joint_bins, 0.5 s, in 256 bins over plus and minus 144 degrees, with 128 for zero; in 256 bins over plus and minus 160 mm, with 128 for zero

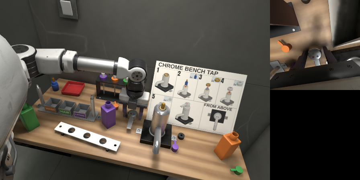R joints -32 92 93 110 89 87 100, 675 -185 15, 0 1 -100, 4 -100 -1, 54. Torso joints 551. Base. Camera 169 -269 557, 77 13 -62, 22 -97 8

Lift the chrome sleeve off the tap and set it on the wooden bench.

128 132 122 127 122 132 134 128 128 128 128 128
